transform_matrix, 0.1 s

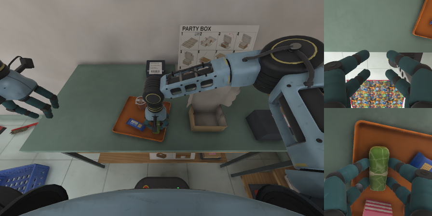R 380 26 27, 0 0 -100, 0 100 0, 24, tips 18 -19 131, 19 22 131, -19 20 131, -19 -21 131. L 331 369 211, 0 0 -100, 0 -100 0, 26, tips 19 21 131, 19 -21 131, -19 -21 131, -19 21 131. Base. Head 0 54. Camera 126 2 511, 58 0 -81, 0 -100 0
right matrix: -1.000 0.002 -0.002 0.380 0.002 1.000 -0.003 0.026 0.002 -0.003 -1.000 0.027; gripper: 0.024; thumb: 0.018 -0.019 0.131; index: 0.019 0.022 0.131; middle: -0.019 0.020 0.131; ring: -0.019 -0.021 0.131
left matrix: 1.000 0.004 -0.003 0.331 0.004 -1.000 -0.004 0.369 -0.003 0.004 -1.000 0.211; gripper: 0.026; thumb: 0.019 0.021 0.131; index: 0.019 -0.021 0.131; middle: -0.019 -0.021 0.131; ring: -0.019 0.021 0.131
base: 0.000 0.000 0.000
head: 0.001 0.949

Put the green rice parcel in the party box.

right matrix: -1.000 0.002 -0.002 0.380 0.002 1.000 -0.002 0.026 0.002 -0.002 -1.000 0.036; gripper: 0.010; thumb: 0.018 -0.006 0.126; index: 0.019 0.002 0.123; middle: -0.019 -0.001 0.123; ring: -0.019 -0.001 0.123
head: 0.002 0.948
